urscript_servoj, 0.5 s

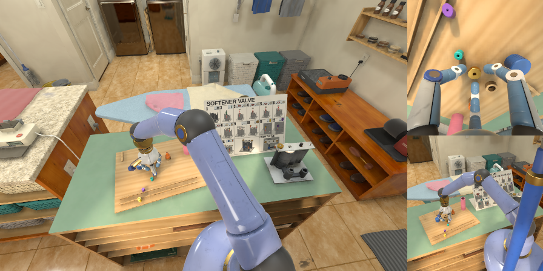R joints -21 54 21 78 -22 52 30, 520 317 30, 0 0 -100, 95 31 0, 37, tips 0 -27 146, 23 13 146, -23 13 146. Torso joints 574. Base. Camera 20 141 750, 69 -9 -72, -13 -99 0
servoj([-0.3735, 0.9425, 0.3730, 1.3656, -0.3781, 0.9029, 0.5245])
rq_move(188)
set_thumb([0.000, -0.027, 0.146])
set_index([0.023, 0.013, 0.146])
set_middle([-0.023, 0.013, 0.146])
set_torso([0.574])
set_base([0.000, 0.000, 0.0000])

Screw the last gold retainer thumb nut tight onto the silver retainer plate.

servoj([-0.3750, 0.9466, 0.3697, 1.3686, -0.3801, 0.8940, 0.5269])
rq_move(204)
set_thumb([0.000, -0.022, 0.146])
set_index([0.019, 0.011, 0.146])
set_middle([-0.019, 0.011, 0.146])
